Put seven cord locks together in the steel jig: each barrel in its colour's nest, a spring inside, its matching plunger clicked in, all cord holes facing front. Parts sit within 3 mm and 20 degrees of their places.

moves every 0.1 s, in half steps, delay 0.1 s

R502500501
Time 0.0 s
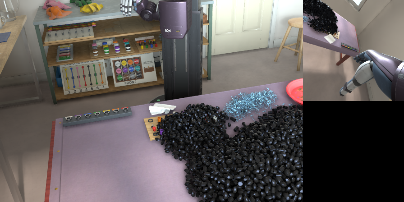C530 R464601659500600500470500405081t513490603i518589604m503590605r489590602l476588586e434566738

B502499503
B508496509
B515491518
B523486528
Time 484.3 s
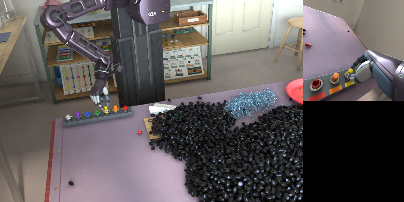C530 R436670546523596481447496415010t512524605i512555605m506537562r492534555l482533549e394580569

R501478503502486505500
R501490503502472510500
R501496503502464512500
R501496503502462512500
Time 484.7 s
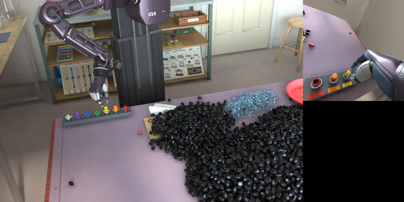C530 R436667546521597486458495409010t512524605i512555605m506537562r492534555l482533549e390577574

R498496504502460512500
R500498504503460512500
R500498504503462512500
R500496504502462512500
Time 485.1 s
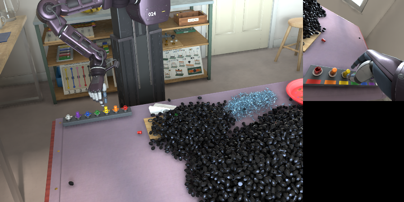C530 R435667547515599492484495401010t512524605i512555605m506537562r492534555l482533549e387575579

R500496504502462512500
R500496504503462512500
R500498504503462512500
R500498504503462512500
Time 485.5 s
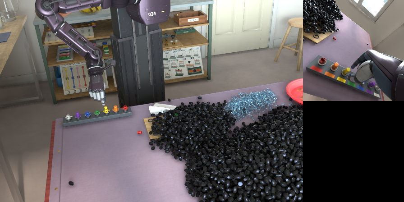C530 R435666548508600497512496401010t512524605i512555605m506537562r492534555l482533549e385572583

R503496503502462512500
R503496503502466512500
R501498503501478507500
hold
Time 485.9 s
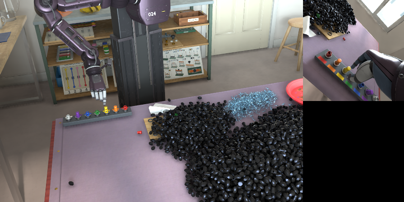C530 R435666549500600500536500407010t512524605i512555605m506537562r492534555l482533549e384570584

hold
R503500499500500500500
hold
hold
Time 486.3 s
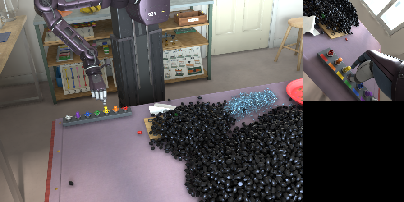C530 R434666549500600500538500407010t512524605i512555605m506537562r492534555l482533549e384570584

R502508501
R502514501
R502516501
R504514502
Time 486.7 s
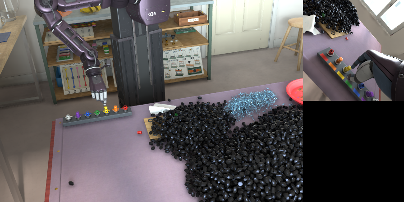C530 R434668549500600500538500408010t512524605i512555605m506537562r492534555l482533549e385571583

R502512501
R501510503
R499510502
R499514502
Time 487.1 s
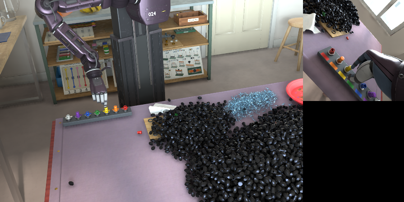C530 R435669549500600499538499407009t512524605i513554605m506537562r492534555l482533549e386572582

R498516504
R498518504i500501501
R498516504
R498514504
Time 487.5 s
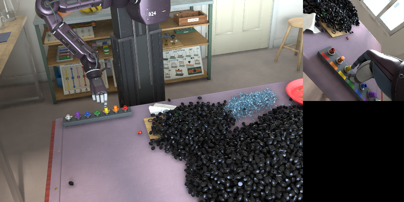C530 R435669549501600499538498408009t512524605i513552604m506537562r492534555l482533549e386573581

R499506502i500503502
R502498501i500504502
R502490501i499504501
R504486502
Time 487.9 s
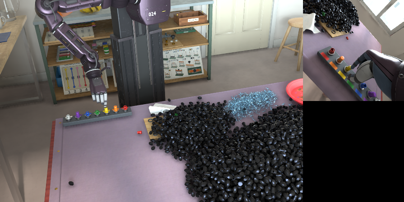C530 R434669549500600500538500407010t512524605i513555606m506537562r492534555l482533549e385572582

R504488502i500500499
R502494501
Ri500499500
Ri500499500
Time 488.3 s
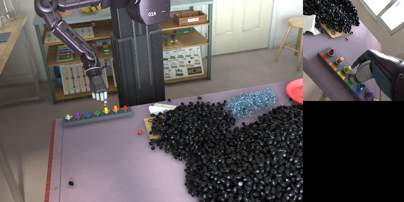C530 R434667549500600500538500407010t512524605i513555605m506537562r492534555l482533549e385571583

hold
hold
hold
hold
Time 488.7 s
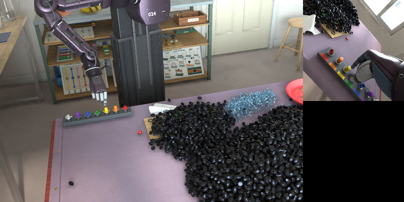C530 R434667549500600500538500407010t512524605i513554605m506537562r492534555l482533549e385571583

hold
hold
hold
hold
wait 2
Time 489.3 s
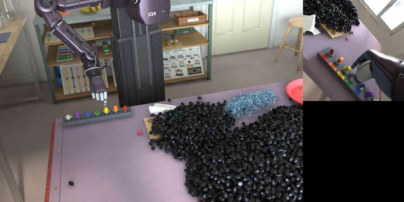C530 R434667549500600500538500407010t512524605i513554605m506537562r492534555l482533549e385571583

hold
hold
hold
hold
hold
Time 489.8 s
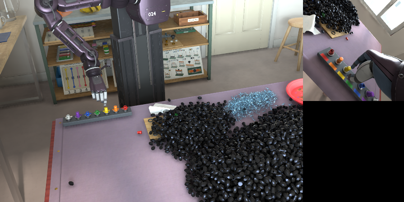C530 R434667549500600500538500407010t512524605i513554605m506537562r492534555l482533549e385571583

hold
hold
hold
hold
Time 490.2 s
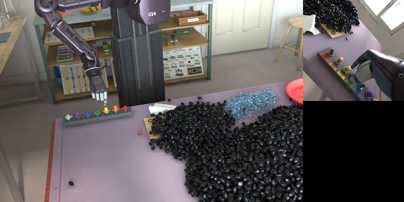C530 R434667549500600500538500407010t512524605i513554605m506537562r492534555l482533549e385571583

hold
hold
hold
hold
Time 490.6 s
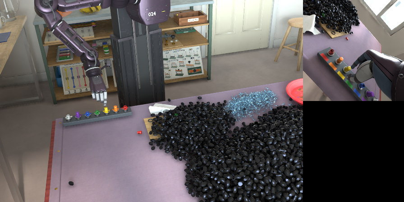C530 R434667549500600500538500407010t512524605i513554605m506537562r492534555l482533549e385571583

hold
hold
hold
hold
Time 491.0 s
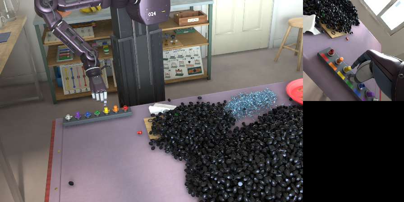C530 R434667549500600500538500407010t512524605i513554605m506537562r492534555l482533549e385571583

hold
hold
hold
hold
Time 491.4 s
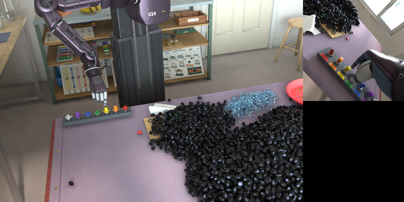C530 R434667549500600500538500407010t512524605i513554605m506537562r492534555l482533549e385571583

hold
hold
hold
hold
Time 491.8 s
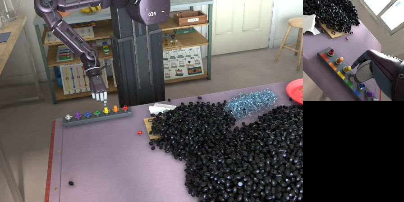C530 R434667549500600500538500407010t512524605i513554605m506537562r492534555l482533549e385571583

hold
hold
hold
hold
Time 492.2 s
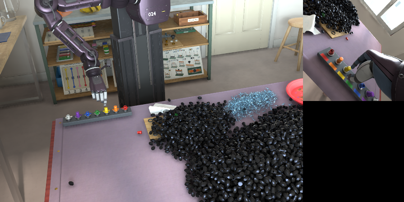C530 R434667549500600500538500407010t512524605i513554605m506537562r492534555l482533549e385571583

hold
hold
hold
hold
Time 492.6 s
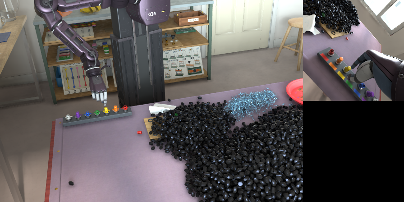C530 R434667549500600500538500407010t512524605i513554605m506537562r492534555l482533549e385571583

hold
R502488501
R504474500500498500500t500505500i500496500
R516464498500496500500t501504499i500497499m500499499
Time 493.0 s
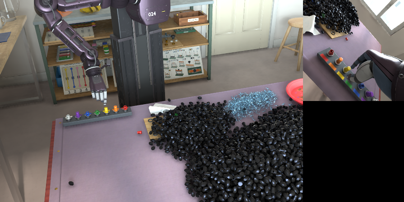C530 R435665549500600500538500408008t512525605i513554605m506537562r492534555l482533549e384570585

R532462496500492500500t500504500i500496500m500499500
R561472489500488500500t500503499m500500499
R586484482500482500500t500501500m499500500
R606494480500478500500
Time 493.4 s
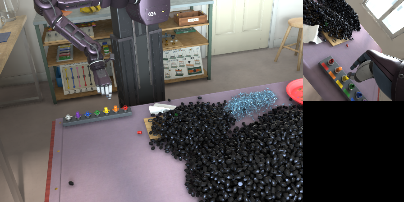C530 R445659547500600500546500411002t512529604i513550605m505537562r492534555l482533549e386570581

R613498479500478500500m500500501
R615498479500478500500
R615500479499478502500
R618500478500478500500
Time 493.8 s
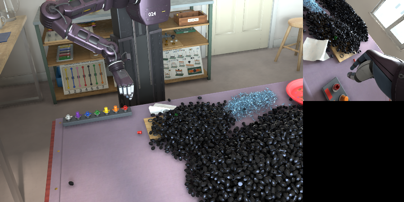C530 R468659542500600500559501419002t512529604i513550605m505537563r492534555l482533549e396580566

R618500478500476500500
R617498480498476499500
R615498479498478499500
R615498479500478500500
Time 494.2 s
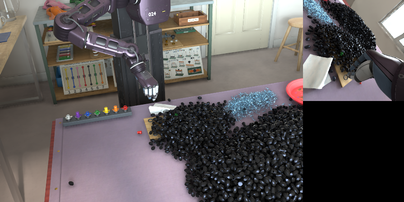C530 R492659538500600500571500430002t512529604i513550605m505537563r492534555l482533549e413588553

R617498480500478500500
R614498481498478499500e598510459
R614500481498478499500e600504464
R615500479500476500500e601500471
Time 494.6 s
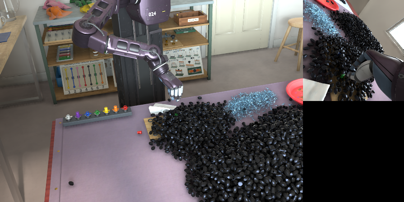C530 R515659533499600500582501442002t512529604i513550605m505537563r492534555l482533550e433591544

R614500481500476500500e603498478
R611500480499478497500e602496485
R601506482499480497500
R583520488498482499500
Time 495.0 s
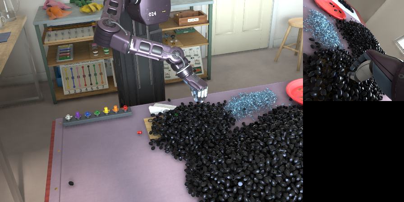C530 R537660529499600501590501456002t512529604i513550605m505537563r492534555l482533550e454590541

R562532492498486499500
R532540496500492500500
R510538498
R500524500
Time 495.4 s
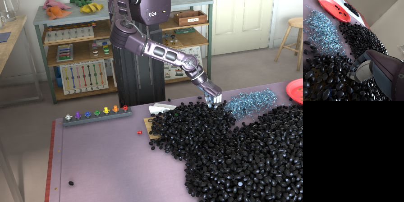C530 R546667527499600501593501462002t512529604i513550605m505537563r492534555l482533550e464594542

R498510504498500499500
R501500503
hold
hold
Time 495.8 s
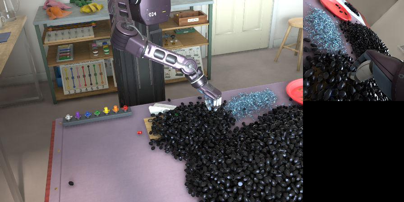C530 R546669527500600500593500462002t512529604i513550605m505537563r492534555l482533550e464595543

hold
hold
R498498504
hold
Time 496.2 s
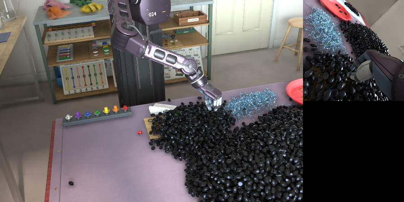C530 R546669527500600500593500462002t512529604i513550605m505537563r492534555l482533550e464595543

R498500504
hold
hold
hold
hold
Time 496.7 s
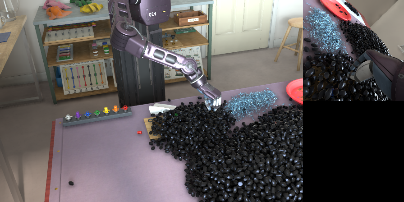C530 R545669528500600500592500462002t512529604i513550605m505537563r492534555l482533550e464595543

hold
hold
hold
hold
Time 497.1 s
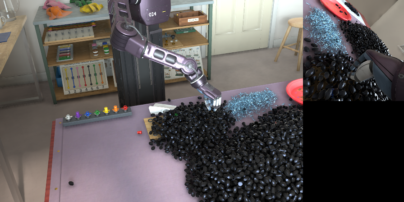C530 R545669528500600500593500462002t512529604i513550605m505537563r492534555l482533550e464595543

hold
hold
hold
hold
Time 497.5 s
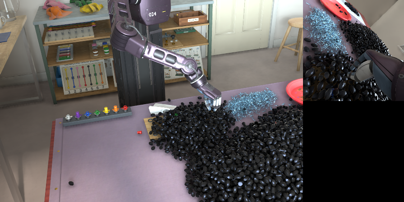C530 R545669528500600500593500462002t512529604i513550605m505537563r492534555l482533550e464595543

hold
hold
hold
hold
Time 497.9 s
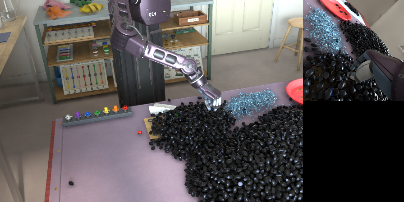C530 R545669528500600500593500462002t512529604i513550605m505537563r492534555l482533550e464595543

hold
hold
hold
hold
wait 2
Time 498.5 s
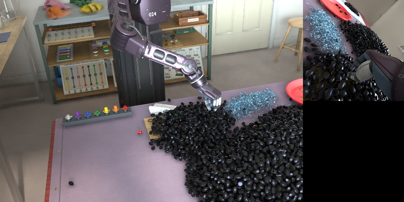C530 R545669528500600500593500462002t512529604i513550605m505537563r492534555l482533550e464595543

hold
hold
hold
hold
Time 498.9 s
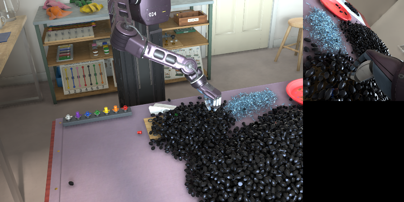C530 R545669528500600500593500462002t512529604i513550605m505537563r492534555l482533550e464595543

R504504506496486500500i500499500
R506508511490474502500t500502499i500497499m500500499r500500499
R510512513486468503500t500503500i500498500m499500500r500500501
R510512513486468503500t500502500i500498500m500500499r500500499
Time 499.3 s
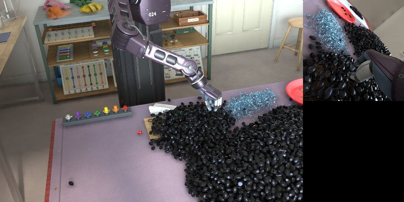C530 R546670529499600494597500476000t513530604i513548605m505537562r492534555l482533549e466594543

R508512512487466501500i500499500m500500499l500500499
R508510512488470502500t500499500m500500501r500501500l500500501e517486501
R505512509493480501500t500500501m500500501r500500501e514490502
R502512505i500501500e510496502
